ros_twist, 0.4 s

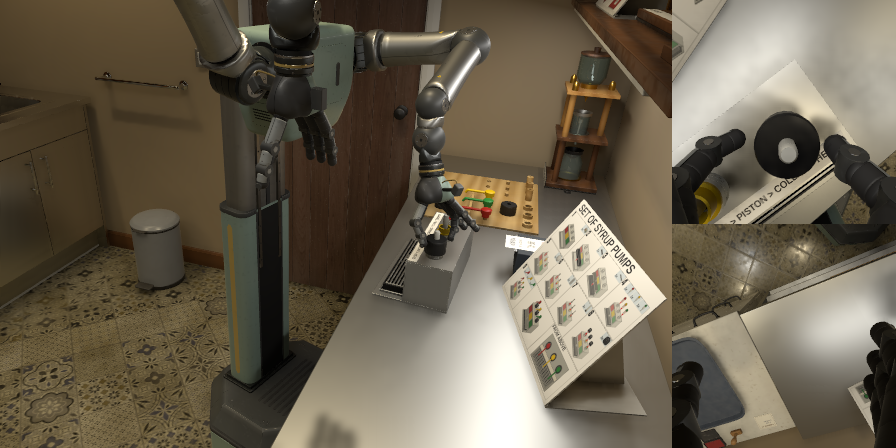R 449 -500 1320, 0 0 -100, 0 100 0, 126, tips 0 -75 145, 23 74 147, 0 74 147, -23 74 147. L 526 -56 1032, 30 -16 -94, -48 -88 0, 62, tips 0 41 145, 23 -99 133, 0 -38 146, -23 -99 133. Base. Camera 974 -1141 1626, -51 74 -44, 82 58 3

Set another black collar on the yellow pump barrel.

right_twist: {linear: {x: 0.000, y: 0.000, z: 0.000}, angular: {x: 0.00, y: 0.00, z: 0.00}}
right_gripper: {position: 0.126}
right_thumb: {thumb_x: 0.000, thumb_y: 0.000, thumb_z: 0.000}
right_index: {index_x: 0.000, index_y: 0.000, index_z: 0.000}
right_middle: {middle_x: 0.000, middle_y: 0.000, middle_z: 0.000}
right_ring: {ring_x: 0.000, ring_y: 0.000, ring_z: 0.000}
left_twist: {linear: {x: -0.003, y: -0.002, z: 0.015}, angular: {x: 0.00, y: 0.00, z: 0.00}}
left_gripper: {position: 0.063}
left_thumb: {thumb_x: 0.000, thumb_y: 0.000, thumb_z: 0.000}
left_index: {index_x: 0.000, index_y: -0.004, index_z: -0.003}
left_middle: {middle_x: 0.000, middle_y: 0.000, middle_z: 0.000}
left_ring: {ring_x: 0.000, ring_y: -0.004, ring_z: -0.003}
cmd_vel: {linear: {x: 0.000, y: 0.000}, angular: {z: 0.000}}
